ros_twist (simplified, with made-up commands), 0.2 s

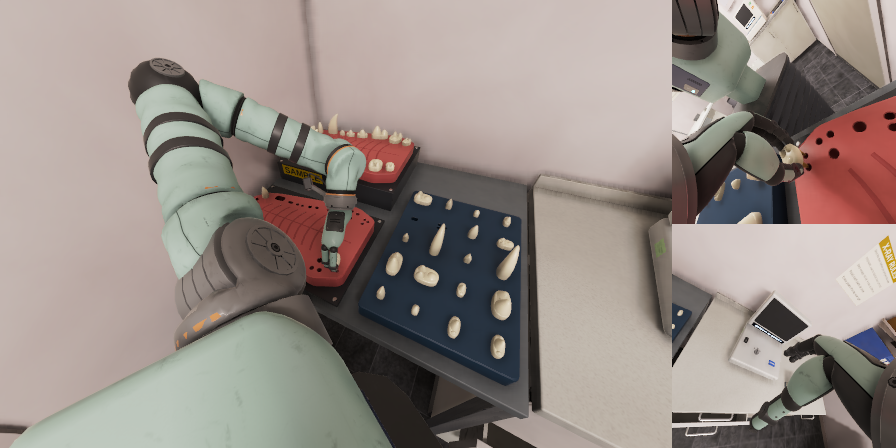R 429 -173 490, 0 0 -100, 100 0 0, 81, tips 13 -10 103, 18 89 104, 3 90 105. L 204 347 49, 0 0 -100, 65 76 0, 26, tips 13 -20 104, 20 -57 105, 5 -58 105. Base. Head 58 44. Camera 68 71 466, 33 62 -71, 85 -52 -6

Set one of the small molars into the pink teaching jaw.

right_twist: {linear: {x: 0.000, y: 0.000, z: 0.000}, angular: {x: 0.00, y: 0.00, z: 0.00}}
right_gripper: {position: 0.081}
right_thumb: {thumb_x: 0.000, thumb_y: 0.000, thumb_z: 0.000}
right_index: {index_x: 0.000, index_y: 0.000, index_z: 0.000}
right_middle: {middle_x: 0.000, middle_y: 0.000, middle_z: 0.000}
left_twist: {linear: {x: 0.000, y: 0.000, z: -0.044}, angular: {x: 0.00, y: 0.00, z: 0.00}}
left_gripper: {position: 0.010}
left_thumb: {thumb_x: 0.001, thumb_y: -0.014, thumb_z: -0.008}
left_index: {index_x: -0.002, index_y: 0.008, index_z: -0.003}
left_middle: {middle_x: 0.000, middle_y: 0.008, middle_z: -0.005}
cmd_vel: {linear: {x: 0.000, y: 0.000}, angular: {z: 0.00}}
head: {pan: 0.00, tilt: 0.00}
